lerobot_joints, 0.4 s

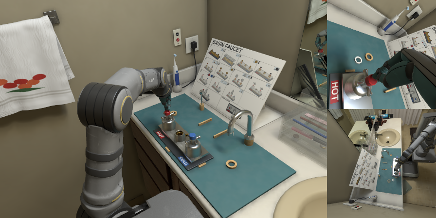R joints 73 12 29 101 -10 30 6, 405 -351 129, 1 -1 -100, 70 -71 2, 0, tips 12 40 102, 17 38 104, 6 39 104. Torso joints 451. Base. Camera -302 -14 630, 77 -35 -54, -47 -87 -11
{"j1.pos": 73.2, "j2.pos": 12.3, "j3.pos": 29.0, "j4.pos": 101.5, "j5.pos": -10.5, "j6.pos": 29.8, "j7.pos": 6.1, "grip.pos": 0, "thumb_x.pos": 11.9, "thumb_y.pos": 39.8, "thumb_z.pos": 101.7, "index_x.pos": 17.4, "index_y.pos": 37.7, "index_z.pos": 104.0, "middle_x.pos": 6.4, "middle_y.pos": 39.4, "middle_z.pos": 103.8, "t1.pos": 450.7, "forward.pos": 0.0, "left.pos": 0.0, "turn_left.pos": 0.0}

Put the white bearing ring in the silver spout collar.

{"j1.pos": 73.3, "j2.pos": 12.0, "j3.pos": 29.1, "j4.pos": 100.9, "j5.pos": -10.1, "j6.pos": 30.6, "j7.pos": 5.8, "grip.pos": 1, "thumb_x.pos": 10.2, "thumb_y.pos": 36.4, "thumb_z.pos": 100.2, "index_x.pos": 23.8, "index_y.pos": 43.2, "index_z.pos": 105.8, "middle_x.pos": 2.6, "middle_y.pos": 43.4, "middle_z.pos": 106.6, "t1.pos": 450.7, "forward.pos": -0.1, "left.pos": -0.2, "turn_left.pos": 0.0}
